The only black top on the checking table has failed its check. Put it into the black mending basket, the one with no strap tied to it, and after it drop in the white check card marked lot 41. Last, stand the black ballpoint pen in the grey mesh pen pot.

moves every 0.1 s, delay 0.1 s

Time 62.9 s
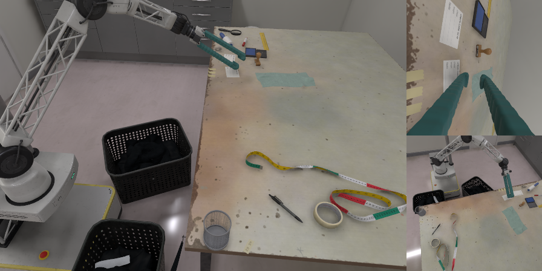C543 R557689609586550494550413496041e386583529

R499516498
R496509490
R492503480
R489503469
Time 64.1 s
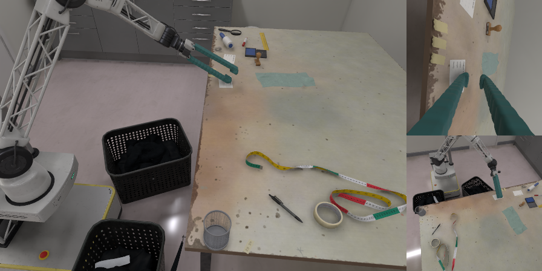C543 R541692576587549495549413496039e375564509

R462503487
R460502491
R461503493499501501500
R467503495
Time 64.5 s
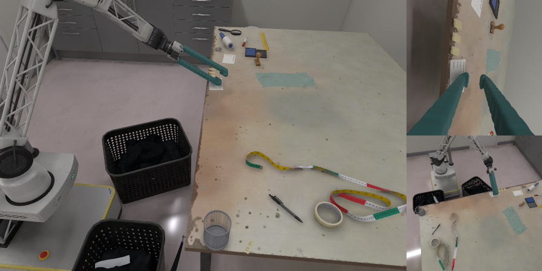C543 R525692572587549495549413496039e366558506

R475503497
R486503498
hold
hold
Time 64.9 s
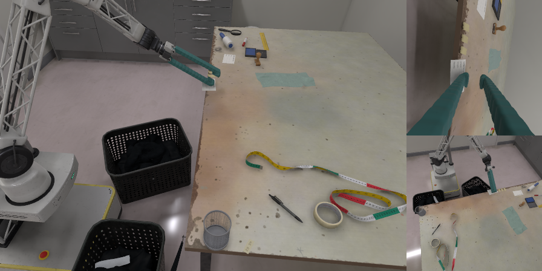C543 R519693571587549494549413496039e363556505

hold
R496495500500500500500
R491488500500500498500
R480488501499501494500
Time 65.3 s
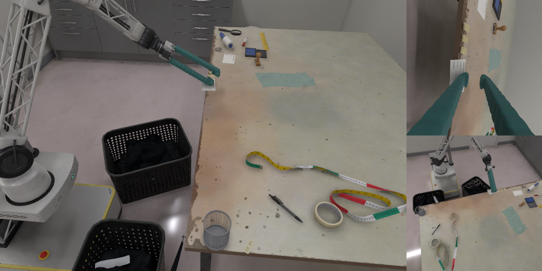C543 R517690572587548494548413496041e361555505

R469495503499501490500
R458500506499500485500
R455503504499500483500
R464514504498501483500
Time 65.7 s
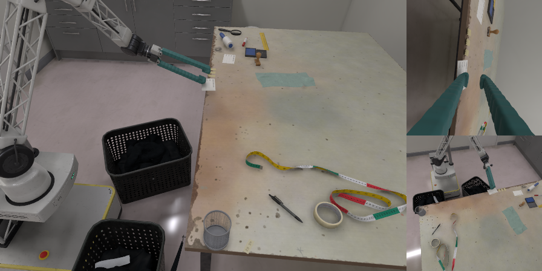C543 R504689573594535494534406497041e356555509

R477524503498501483500
R491531502499501486500
R500527500499501488500
R510518499499501492500
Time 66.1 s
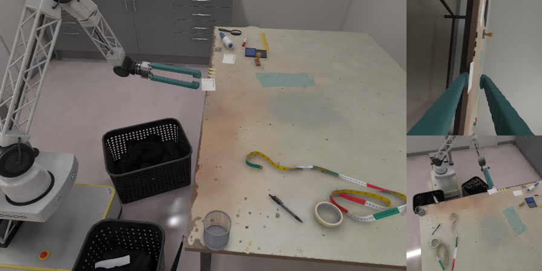C543 R495699574599514494514401499041e359568529

R515510499
R518501497
R517500498
R511499499500500500500
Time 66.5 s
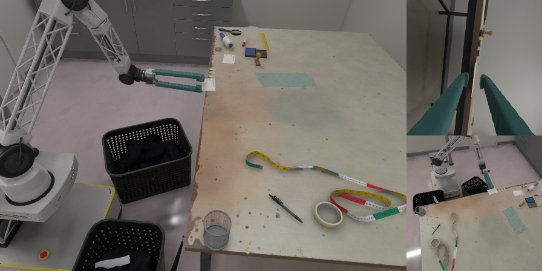C543 R502703573599509492509400499041e367577536

hold
hold
R500499499500500500460
hold
hold
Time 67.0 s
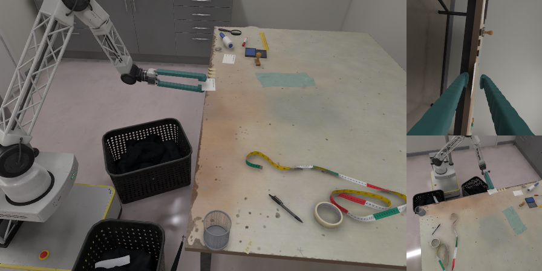C543 R503703573599509492509400500041e368577536

hold
hold
R500500500
hold
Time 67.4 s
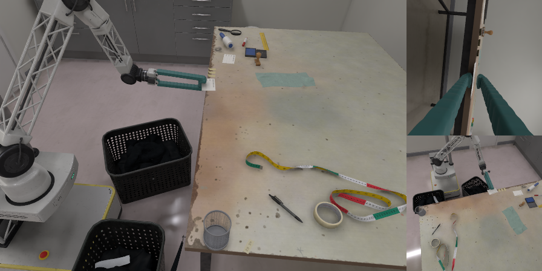C543 R504703573599509492509400500009e368577535

hold
hold
hold
R499499500
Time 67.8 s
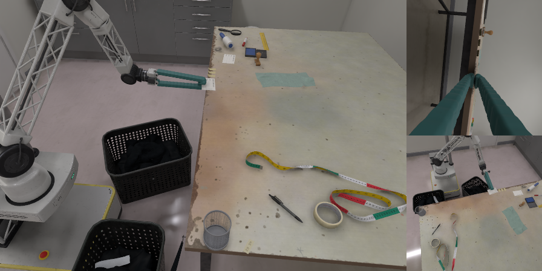C543 R504703573599509492509400500000e368577536

R494491500
R486483500500500501500
R474482501501500506500
R466487503501500510500
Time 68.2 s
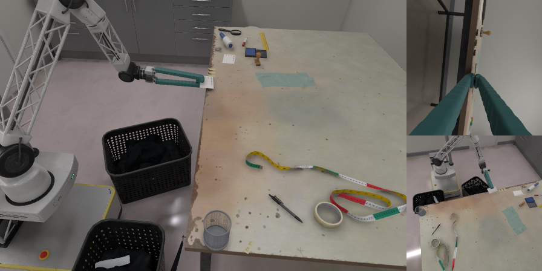C543 R498698574599511493511401499000e362571532

R468492503501500510500
R476496502500501508500
R487498500500501505500
R495499500
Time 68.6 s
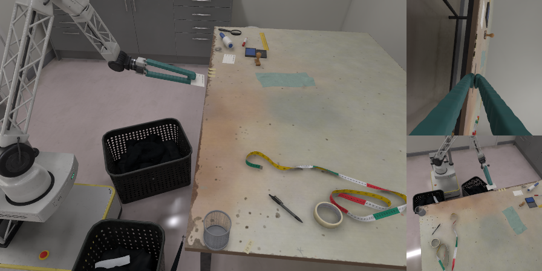C543 R488695575597521493521402499000e353563525

hold
hold
R491506501500500501500
R481514502500500503500
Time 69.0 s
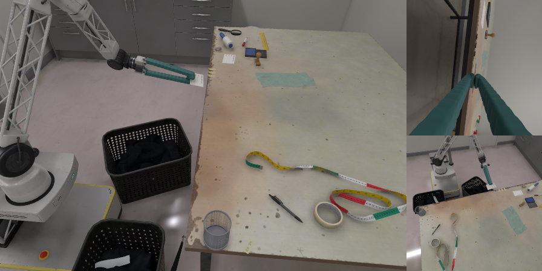C543 R486696575597523492523403498000e351562524

R470522503500500506500
R463528502501500508500
R458532504501500509500
R459536504501500510500
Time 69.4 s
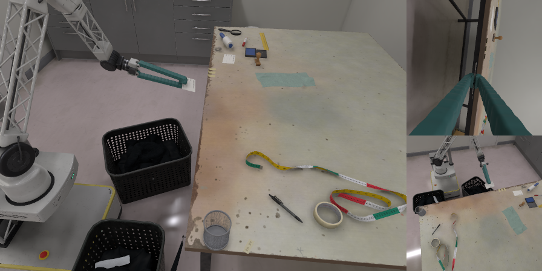C543 R471707576595531493531405498000e344562527

R460539504500501510500
R462540503500501510500
R464541503501500511500
R466543503501500511500
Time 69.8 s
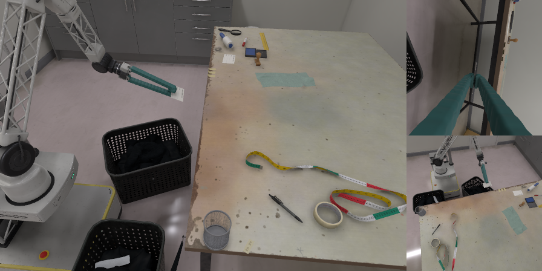C543 R457722578591541493541409497000e340563531

R468545502501500511500
R470547503501500511500
R473548502501500511500
R475549502500500511500
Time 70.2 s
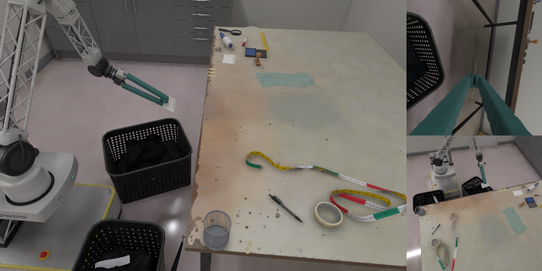C543 R444741579585553494553415496000e337566537

R478551502500500511500
R479552502501500510500
R482553501501500510500
R484553501501500510500
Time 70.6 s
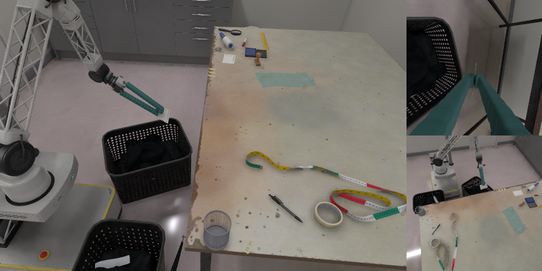C543 R434765580576564494564423495000e340575548

R487553501501500511500
R489554501501500510500
R490554500501499510500
R491554501501499509500
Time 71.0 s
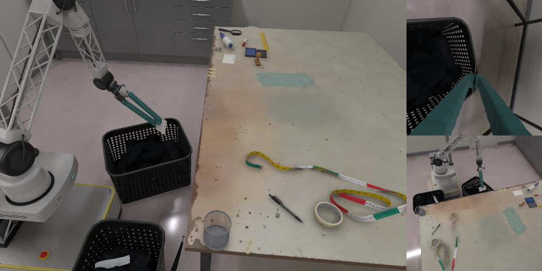C543 R429788580568574494573432495000e346586557

R492551501502500509500
R492548501502500509500
R494537500501499507500
R496526500501499505530
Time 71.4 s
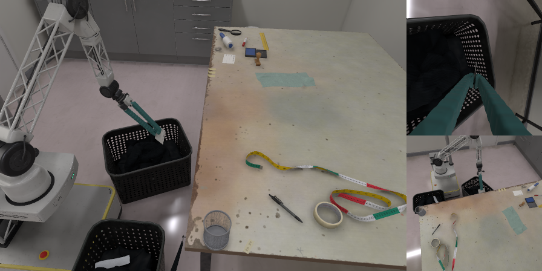C543 R426808581559580495580440494000e354597563

R497513500
hold
R500499500500500501500
hold
